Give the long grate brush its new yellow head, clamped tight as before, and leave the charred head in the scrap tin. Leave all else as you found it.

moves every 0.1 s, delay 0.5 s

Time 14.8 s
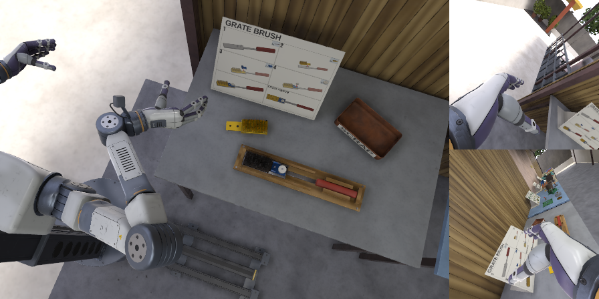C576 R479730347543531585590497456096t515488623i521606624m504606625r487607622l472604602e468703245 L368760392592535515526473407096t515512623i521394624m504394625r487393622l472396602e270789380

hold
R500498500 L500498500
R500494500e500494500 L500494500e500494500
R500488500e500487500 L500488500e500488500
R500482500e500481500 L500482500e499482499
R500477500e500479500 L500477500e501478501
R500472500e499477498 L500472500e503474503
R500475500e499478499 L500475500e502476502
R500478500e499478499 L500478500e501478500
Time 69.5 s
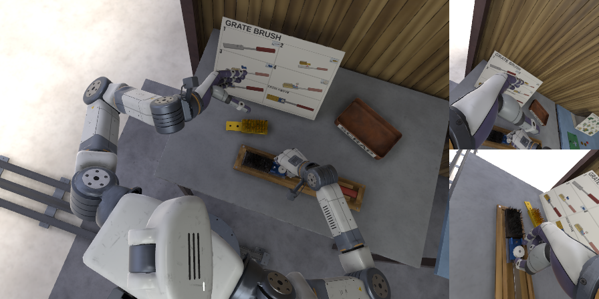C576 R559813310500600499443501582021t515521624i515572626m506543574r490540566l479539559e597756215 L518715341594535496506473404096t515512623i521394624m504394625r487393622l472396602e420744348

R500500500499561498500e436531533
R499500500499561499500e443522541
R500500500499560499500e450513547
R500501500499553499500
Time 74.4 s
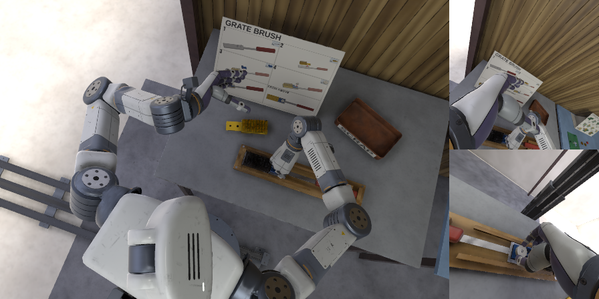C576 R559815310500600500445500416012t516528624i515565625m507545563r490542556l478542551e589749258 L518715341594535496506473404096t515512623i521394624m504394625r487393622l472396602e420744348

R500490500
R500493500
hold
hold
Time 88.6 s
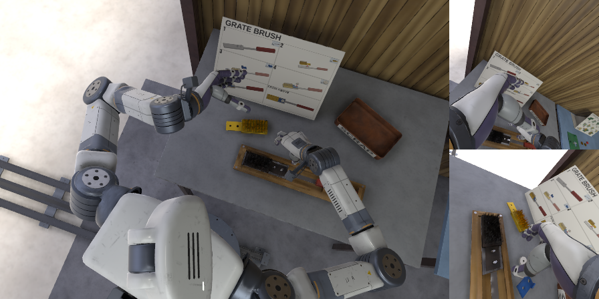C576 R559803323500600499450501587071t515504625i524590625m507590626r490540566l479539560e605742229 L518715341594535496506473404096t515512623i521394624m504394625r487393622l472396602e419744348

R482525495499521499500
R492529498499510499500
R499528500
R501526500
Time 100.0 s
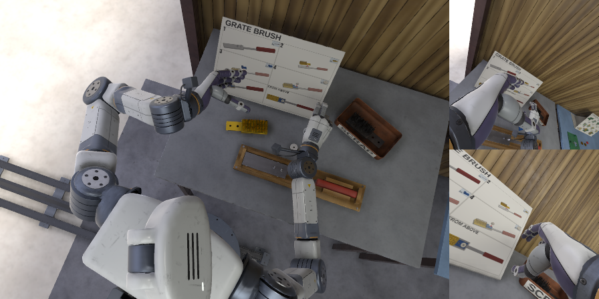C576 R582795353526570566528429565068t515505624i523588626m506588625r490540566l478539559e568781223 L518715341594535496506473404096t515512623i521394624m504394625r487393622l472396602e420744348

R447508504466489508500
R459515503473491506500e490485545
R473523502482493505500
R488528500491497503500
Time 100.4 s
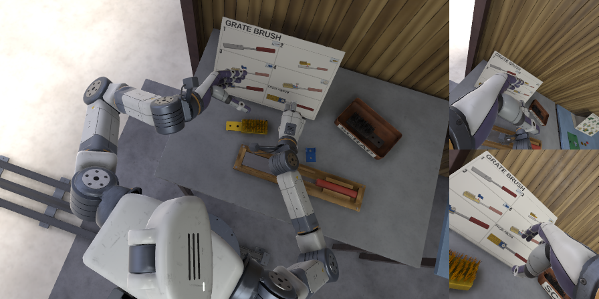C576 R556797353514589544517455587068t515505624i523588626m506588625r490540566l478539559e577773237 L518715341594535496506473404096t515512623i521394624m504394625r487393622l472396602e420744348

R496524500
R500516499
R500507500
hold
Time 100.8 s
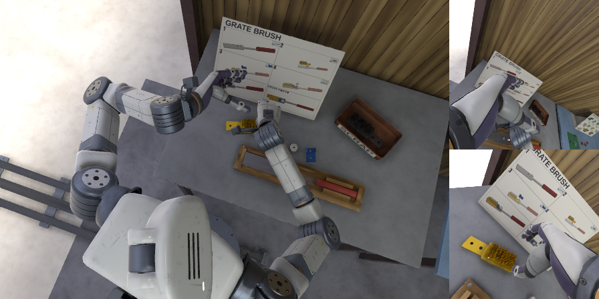C576 R538802353503600508508492599068t515505624i523588626m506588625r490540566l478539559e574768253 L518715341594535496506473404096t515512623i521394624m504394625r487393622l472396602e420744348

hold
hold
hold
hold
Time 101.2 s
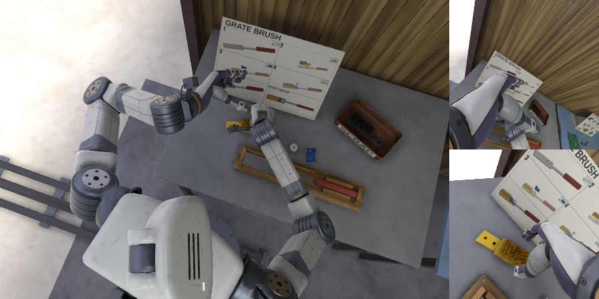C576 R534811353500600500505500600068t515505624i523588626m506588625r490540566l478539559e571769255 L518715341594535496506473404096t515512623i521394624m504394625r487393622l472396602e420744348

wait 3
R500507501
R500514501
R500519501
R500520501
R500519500
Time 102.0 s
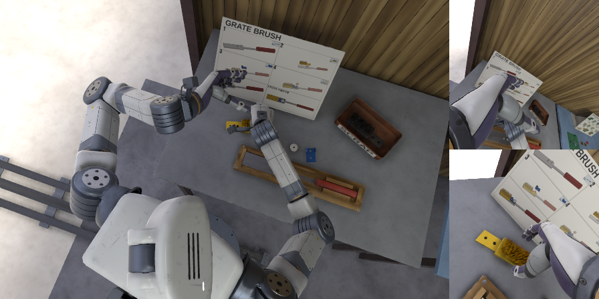C576 R534812353500600500505500600068t515505624i523588626m506588625r490540566l478539559e571769254 L518715341594535496506473404096t515512623i521394624m504394625r487393622l472396602e420744348

R500516500
R500510500
R500505500
hold
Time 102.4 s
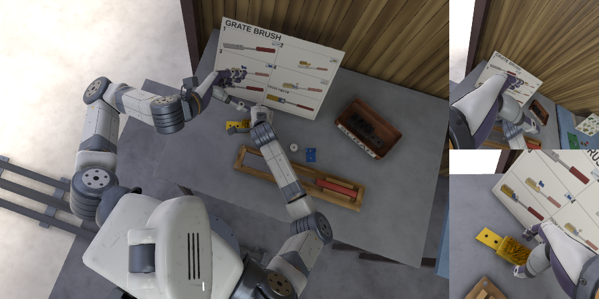C576 R535817354500600500505500600068t515505624i523588626m506588625r490540566l478539559e570770254 L518715341594535496506473404096t515512623i521394624m504394625r487393622l472396602e420744348

hold
hold
R500500499500501500500t500506500i500497499m500495500
R499500498
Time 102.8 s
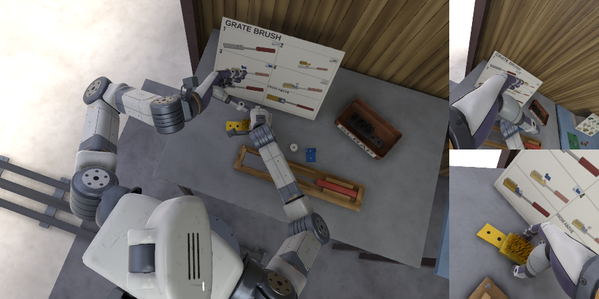C576 R534823354500600500505500600068t515505624i523588626m506588625r490540566l478539559e568771253 L518715341594535496506473404096t515512623i521394624m504394625r487393622l472396602e420744348

R499500498t500506500i501496500m500495500
R500500499t500505500i501494500m500495500
Rt500504500m500495500
Rt500504500i500495500m500495500
Rt500504500i500495500m500495500
Rt500499500i500495500m500499500
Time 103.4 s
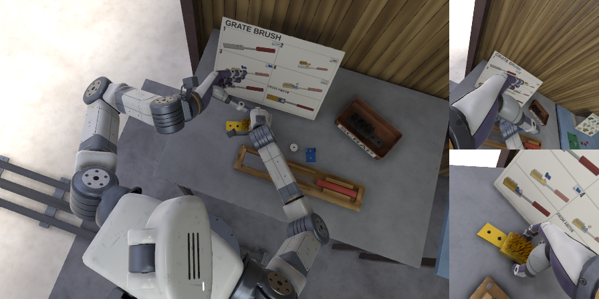C576 R534823353500600500506500600061t515509624i523586625m506585625r490540566l478539559e568772253 L518715341594535496506473404096t515512623i521394624m504394625r487393622l472396602e420744348

Rt500505500i499498500m500497499
Rt501517498i499494499m500493498r500500498l501501498
Rt502529494i499489498m499488496r500500497
R500498500t502529493i499487498m499487496l501501497
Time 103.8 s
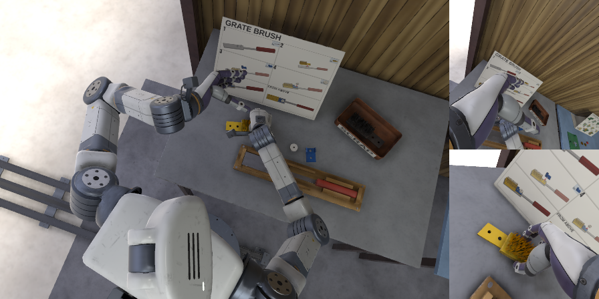C576 R534823353500600500506500600050t515514624i524579625m506579626r490540566l478539559e568772253 L518715341594535496506473404096t515512623i521394624m504394625r487393622l472396602e420744348

R500489500t502530493i499485498m499485496r500500497
R500477500t502529493m500485496r500500497l501500498
R500466500l500500498
R500462499500497500500r500501497l500500498
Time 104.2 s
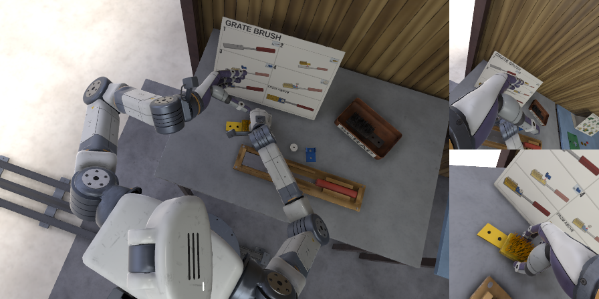C576 R534823353500600500506500600047t515515624i524578625m506578625r490540564l479539558e568772253 L518715341594535496506473404096t515512623i521394624m504394625r487393622l472396602e420744348

R500464495500486500500e522483503
R501473489499472500500r500501497l500501498
R502485483499460500500
R502495480499453500500
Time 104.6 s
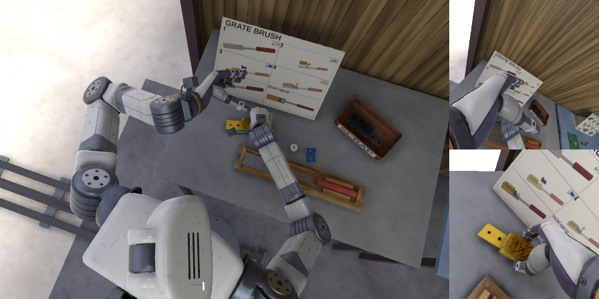C576 R534817353500600500506500600046t515516624i524577625m506577625r490540561l479540555e569771253 L518715341594535496506473404096t515512623i521394624m504394625r487393622l472396602e420744348

R502499478500450501500r500501499l500501498
R502499479500450501500
R502499479500449501500
R501500479499448501500r500501499
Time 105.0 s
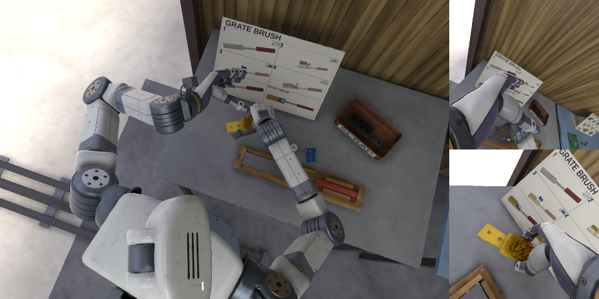C576 R534804350501600500480500598046t515516624i524577625m507577625r490541558l478541553e577765254 L518715341594535496506473404096t515512623i521394624m504394625r487393622l472396602e420744348

R501500479499448501500
R501500478499448501500
R501500479500449501500
R501500478499449501500
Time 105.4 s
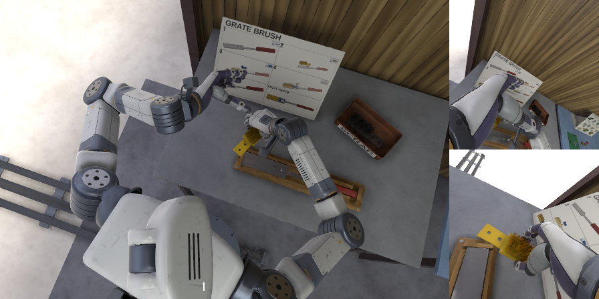C576 R535804341501600500422501563046t515516624i524577625m507577625r490542557l478542551e587756253 L518715341594535496506473404096t515512623i521394624m504394625r487393622l472396602e420744348

R501500478499449500500
R501500479499449500500
R501501479499450500500
R501503480499451500500e493483519
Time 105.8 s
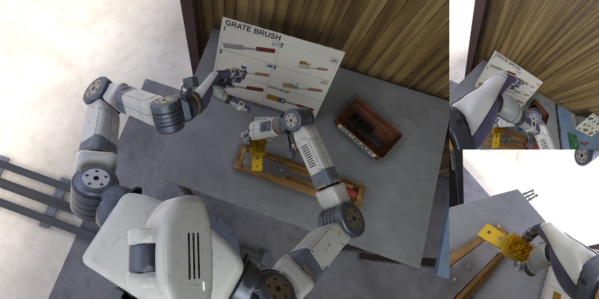C576 R536804332501600500400501496046t515516624i524577625m507577625r490543556l478542551e586752259 L518715341594535496506473404096t515512623i521394624m504394625r487393622l472396602e420744348

R501511484499463499500e495486515
R502518490499476499500e494495509
R501516495499489500500e494503503
R501508498
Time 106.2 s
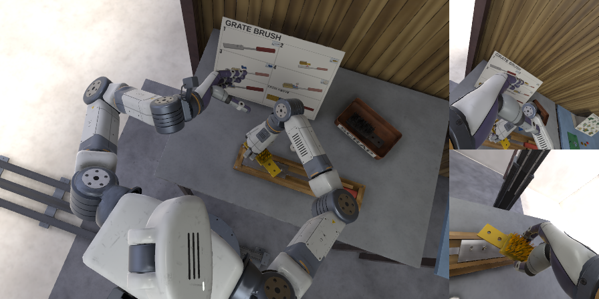C576 R536803324500600501427500431046t515516624i524577625m507577625r490543556l478542551e581748268 L518715341594535496506473404096t515512623i521394624m504394625r487393622l472396602e420744348

R500502500
hold
hold
hold
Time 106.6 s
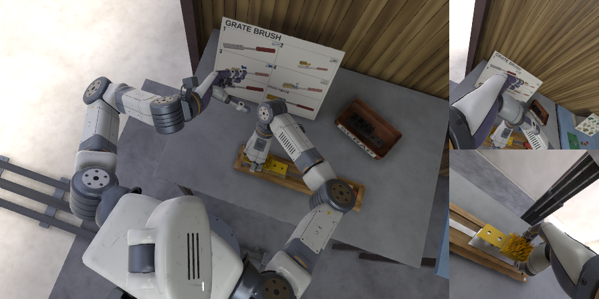C576 R537808318500600500466500406046t515516624i524577625m507577625r490543556l478542551e579744274 L518715341594535496506473404096t515512623i521394624m504394625r487393622l472396602e420744348

hold
R500501500501499498500
R500503499503499497500
R500504499503500497500
R501505500502500498500
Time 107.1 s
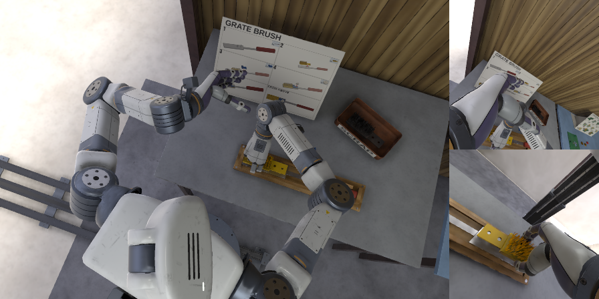C576 R537810318500600500467500406046t515516624i524577625m507577625r490543556l478542551e578745274 L518715341594535496506473404096t515512623i521394624m504394625r487393622l472396602e420744348

R501506500
R500507500500500499500
hold
hold
R500500500
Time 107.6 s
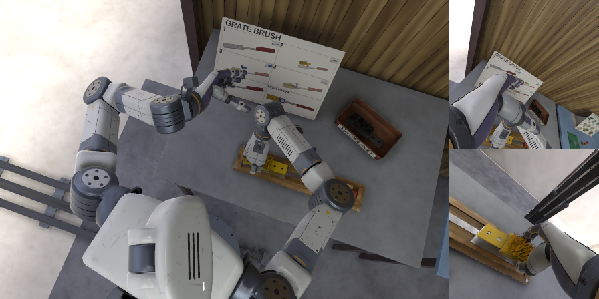C576 R537811318503600502467503406046t515516624i524577625m507577625r490543556l478542551e578745273 L518715341594535496506473404096t515512623i521394624m504394625r487393622l472396602e420744348

Rt503530492m499486497
hold
hold
R500504500
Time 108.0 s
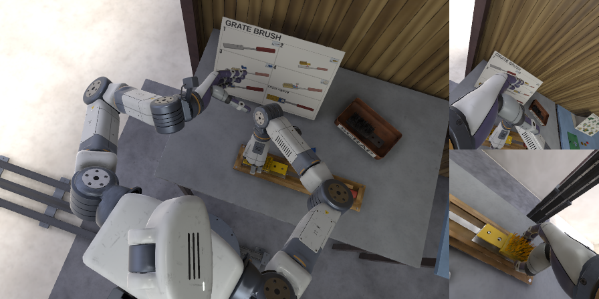C576 R537813318505600503467504406046t515516624i524577625m507577625r490543556l478542551e578746274 L518715341594535496506473404096t515512623i521394624m504394625r487393622l472396602e420744348

R500507500499500501500
R500509500498500501500
R500509500
R500509500
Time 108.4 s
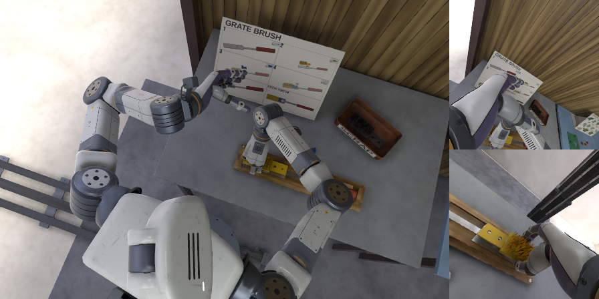C576 R537813318505600503467504406046t515517624i524578626m506578626r490543556l478542551e578746274 L518715341594535496506473404096t515512623i521394624m504394625r487393622l472396602e420744348

R500507500
R500504500
R500502500
hold
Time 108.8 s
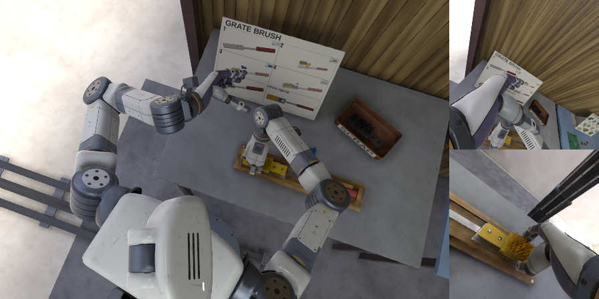C576 R537816318504600501467502406046t515517624i524578626m506578626r490543556l478542551e576747274 L518715341594535496506473404096t515512623i521394624m504394625r487393622l472396602e420744348

hold
hold
Rt501515498i499492499m500492499
R500501499500500500500t500499500i500499500m500499500
R500500500t500498500i500502500m500502500
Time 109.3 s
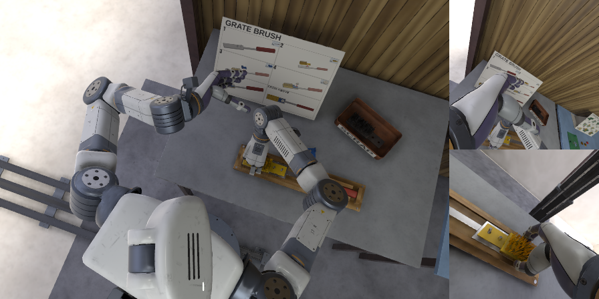C576 R537818318504600501467502406046t515517624i524578626m506578625r490543556l478542551e575748274 L518715341594535496506473404096t515512623i521394624m504394625r487393622l472396602e420744348

R500498500t500497500i500505500m500505500
R500488500t500491500i500510500m500511500r500499502l500499501
R500478500i500508500m500508500r500497503l501497503
R500474500t500495500i500503500m500503500r500498506l501498505e510483504
R500476500t500500499r500499504e511479505
R500485500t500501500l500500502e507485504
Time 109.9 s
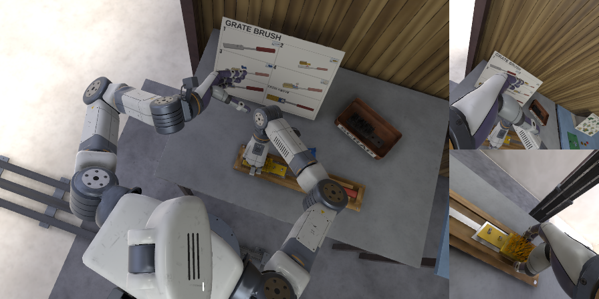C576 R537818318503600501467502405050t515514624i524579626m506578626r490543556l478542551e575748274 L518715341594535496506473404096t515512623i521394624m504394625r487393622l472396602e419744348

Rt500501500r500500502l500501503
hold
Rr500500502
R500500500r500500502l500500501
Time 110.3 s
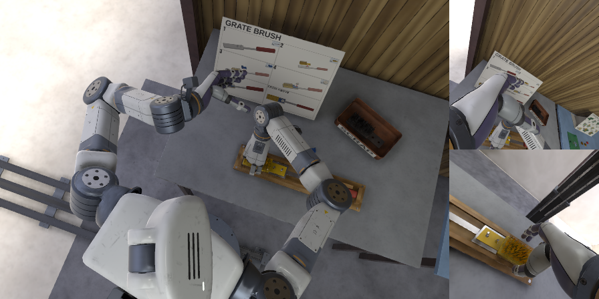C576 R537811318504600501467502405067t515506625i524587626m506588626r490540560l479539554e578745274 L518715341594535496506473404096t515512623i521394624m504394625r487393622l472396602e419744348

Ri499501500m500499499
Rt500496501i498505501m499488496
Rt500489501i495512500m499466479r500500501
Rt500484499i493515498m500461462l501499501
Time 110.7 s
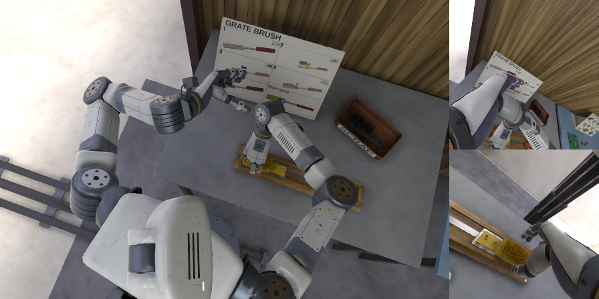C576 R537808318504600501467502406065t515507624i524587626m506587626r490540563l478540558e580741275 L518715341594535496506473404096t515512623i521394624m504394625r487393622l472396602e420744348

Rt500486497i494512497m500474460
Rt500492498r500500501
Rm501497490
Rm501499494
hold
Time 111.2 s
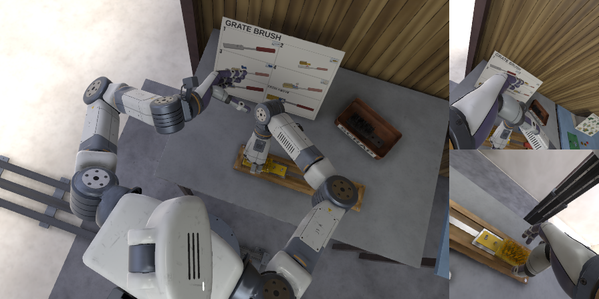C576 R537808318504600501467502406065t515502625i522593626m506570618r490540565l478540559e579741275 L518715341594535496506473404096t515512623i521394624m504394625r487393622l472396602e420744348

Rm500501497
hold
hold
hold
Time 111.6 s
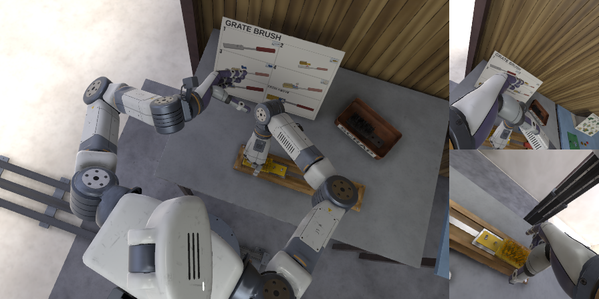C576 R537808318504600501467502406071t515488623i516605624m506543579r490540566l479539560e579741275 L518715341594535496506473404096t515512623i521394624m504394625r487393622l472396602e420744348

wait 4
R505491501500503500500t500504501i499493502
R512484503500508500500t500511501i499482502
R526486507500518501500t500513501
R540493510501527501500t500513500i500489500
R549498511501533501500t500512500i500490500
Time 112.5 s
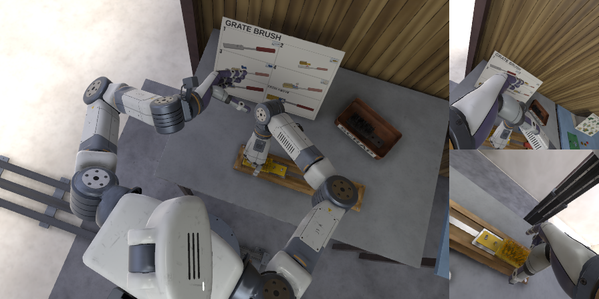C576 R537808318504600501467502406072t515488623i516605624m506544574r490540566l479539560e579741275 L518715341594535496506473404096t515512623i521394624m504394625r487393622l472396602e420744348

R550500511501534501500t500512500i500496500
R549501511500534502500t500505500i500496500e517496481
R549500512500534501500t500504500i500497500
R548499513501533501500t500501500
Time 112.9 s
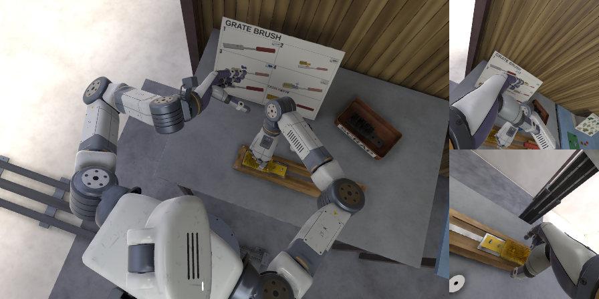C576 R544803320503600501452502413051t515500624i515588626m506544574r490540566l479539560e583739273 L518715341594535496506473404096t515512623i521394624m504394625r487393622l472396602e420744348

R548501512501533501500t500511499i501489499m500500498r500500498l500500498
R544507510500530501500t500503500i500495500m500500499r500500499l500501500
R537513508500526500500t500499500i500502500m500500501r499500500l500500501
R523520505500516499500t500496500r500500501l500500501
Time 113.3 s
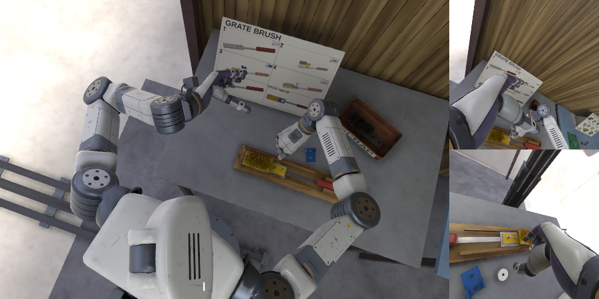C576 R565803324501600500416501445036t515512624i515582626m506544574r490540566l479539560e591738264 L518715341594535496506473404096t515512623i521394624m504394625r487393622l472396602e420744348

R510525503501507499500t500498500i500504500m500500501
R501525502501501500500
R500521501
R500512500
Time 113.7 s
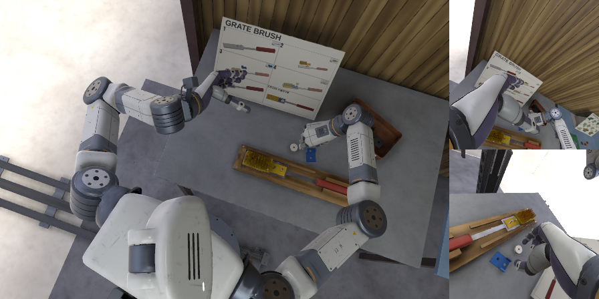C576 R583804329499600499401499487026t515517624i515574625m506544573r490540565l479539559e595738260 L518715341594535496506473404096t515512623i521394624m504394625r487393622l472396602e420744348

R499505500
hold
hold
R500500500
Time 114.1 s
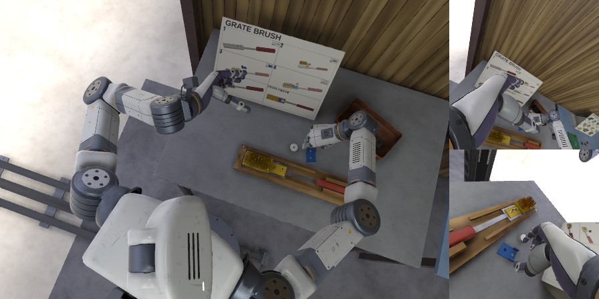C576 R588814330499600500400499497032t515514624i515579626m506544574r490540566l479539560e592741261 L518715341594535496506473404096t515512623i521394624m504394625r487393622l472396602e420744348

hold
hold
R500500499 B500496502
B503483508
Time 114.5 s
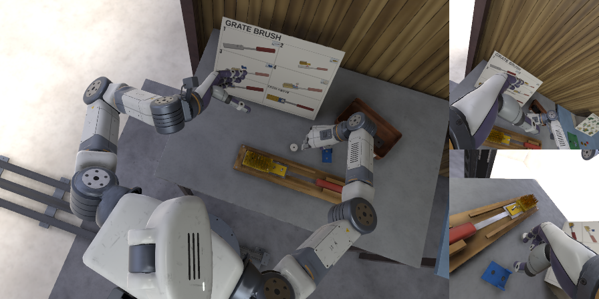C576 R587816330500600500400500497032t515514624i515579626m506544574r490540566l479539560e591743262 L518715341594535496506473404096t515512623i521394624m504394625r487393622l472396602e420744348

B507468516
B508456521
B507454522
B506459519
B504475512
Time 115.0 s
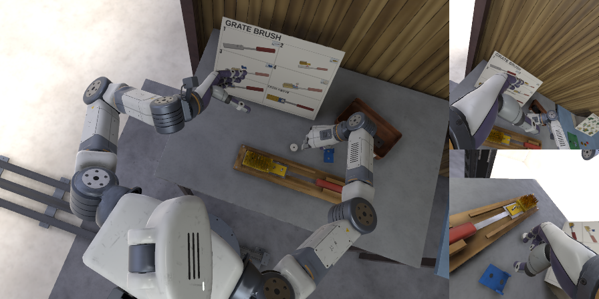C576 R588816330500600500400500497032t515514624i515579626m506544574r490540566l479539560e591743262 L518715341594535496506472404096t515512623i521394624m504394625r487393622l472396602e420744348

hold
hold
hold
hold
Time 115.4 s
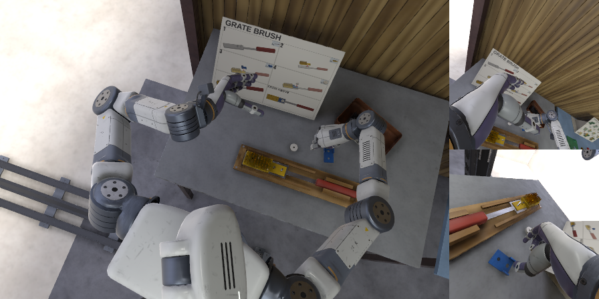C576 R598816331500600500400500492032t515514624i515579626m506544574r490540566l479539560e604743263 L528715338594535501512473405096t515512623i521394624m504394625r487393622l472396602e429744339

hold
L504500498
hold
hold
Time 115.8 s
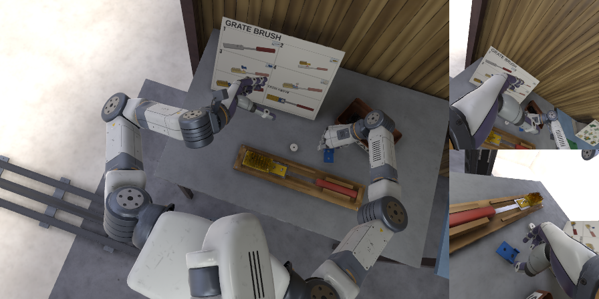C576 R602816331500600500401500489032t515514624i515579626m506544574r490540566l479539560e610743263 L532715336594535503514473405096t515512623i521394624m504394625r487393622l472396602e433744336

hold
hold
R504504498500504500500
R507507497500509500500
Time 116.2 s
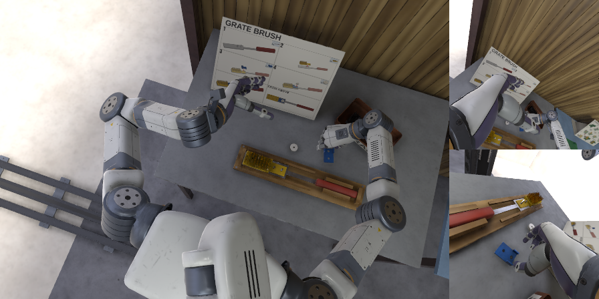C576 R602816331500600500401500490032t515514624i515579626m506544574r490540566l479539560e610743263 L532715336594535503514473405096t515512623i521394624m504394625r487393622l472396602e432744336

R508511497500511500500
R506513498500509500500
R503514498500506500500
R501512499
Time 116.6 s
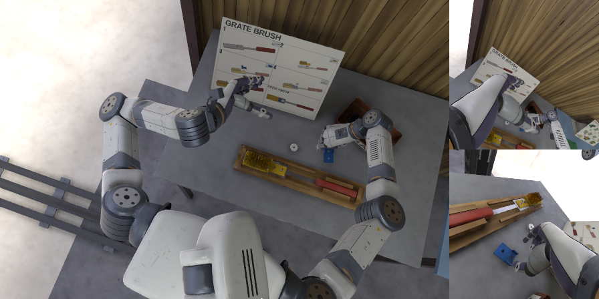C576 R601816331500600500401500489032t515514624i515579626m506544574r490540566l479539560e610743263 L531715337594535503514473405096t515512623i521394624m504394625r487393622l472396602e432744336

R501508500
R501504500
hold
hold
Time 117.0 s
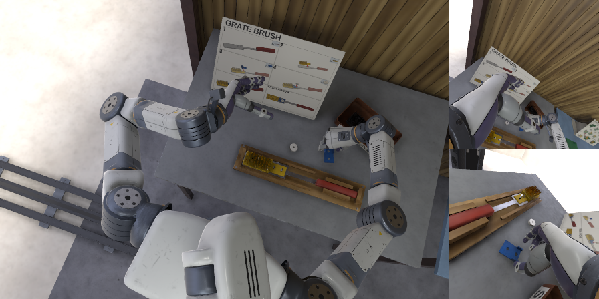C576 R604820330500600500400500502032t515514624i515579626m506544574r490540566l479539560e611745260 L531715336594535503514473405096t515512623i521394624m504394625r487393622l472396602e432744336

hold
R501500500t500506500i500495500
R502500499
Rt500505500i500495500
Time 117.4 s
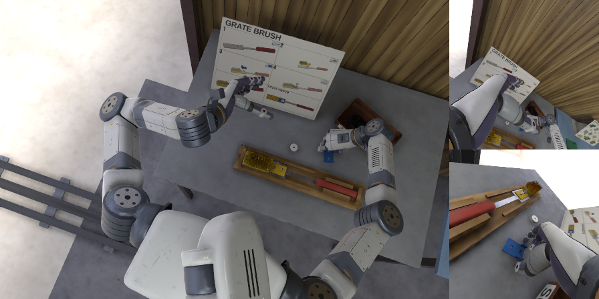C576 R604823330500600500400500505032t515514624i515579626m506544574r490540566l479539560e609746260 L531715336594535503514473405096t515512623i521394624m504394625r487393622l472396602e432744336

Rt500504500i500494500
Rt500504500i500494500
Rt500504500i500494500
Rt500499500i500498500
R500499500t501506499i501492498m500500499r500500499l500500499
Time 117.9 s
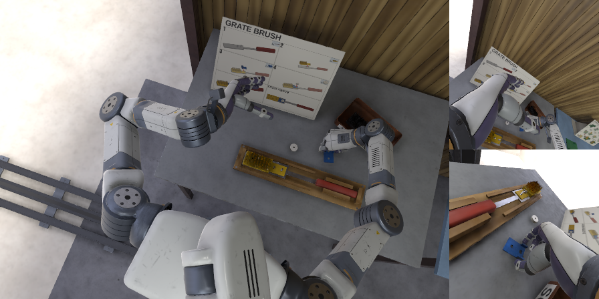C576 R605823329500600500400500504025t515519624i515575626m506544574r490540566l479539560e609746260 L531715336594535503514473405096t515512623i521394624m504394625r487393622l472396602e432744336

R501491500t501513497i502486496m500500497r500500497l500500497
R501480500t501518496i502483495l501500497
R500469500m500500497r500500497
R499463500t501518496i502484496m500500497r500500497l501501498
R494461498500496500500m500500497l500500498e515483491
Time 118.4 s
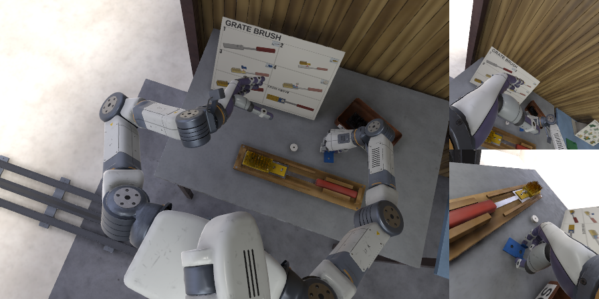C576 R605823329500600500400500504020t515522625i515570626m506544574r490540566l479539560e610746260 L531715336594535503514473405096t515512623i521394624m504394625r487393622l472396602e432744336

R486465496500490500500m500500497r500500497l500500498
R472478492500481500500m500500497r500500497l500500498
R460490488499472499500
R452498485499467499500t502517496m500500497r499501498l500501498
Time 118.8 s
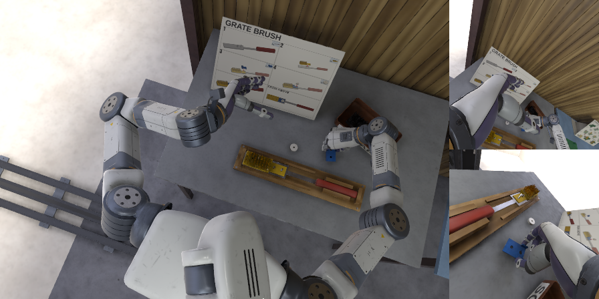C576 R605817329500600500400500504018t515523624i515568625m506544571r490540563l479539557e613744257 L531715337594535503514473405096t515512623i521394624m504394625r487393622l472396602e432744336

R451499486499466499500
R451500485498466500500e486501519
R452500485498466500500m500501498r500501499l500501499
R451500485498466500500
